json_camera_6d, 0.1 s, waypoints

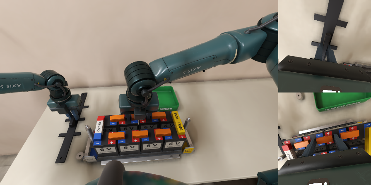R -3 86 450, -2 56 83, 100 -6 6, 60. L -298 113 569, 0 75 67, 100 -6 6, 14. Base. Head -10 42. Camera 485, 0 -74 -67
{"right": {"position": [-0.003, 0.086, 0.450], "rotation": [-0.082, -0.829, 0.553, 0.996, -0.057, 0.063], "gripper": 0.060}, "left": {"position": [-0.298, 0.113, 0.569], "rotation": [-0.082, -0.664, 0.743, 0.997, -0.058, 0.058], "gripper": 0.014}, "base": [0.000, 0.000, 0.000], "head": [-0.175, 0.733]}

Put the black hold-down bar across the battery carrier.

{"right": {"position": [-0.003, 0.071, 0.436], "rotation": [-0.082, -0.829, 0.553, 0.996, -0.056, 0.064], "gripper": 0.060}, "left": {"position": [-0.298, 0.098, 0.555], "rotation": [-0.078, -0.666, 0.742, 0.997, -0.052, 0.057], "gripper": 0.000}, "base": [0.000, 0.000, 0.000], "head": [-0.175, 0.733]}
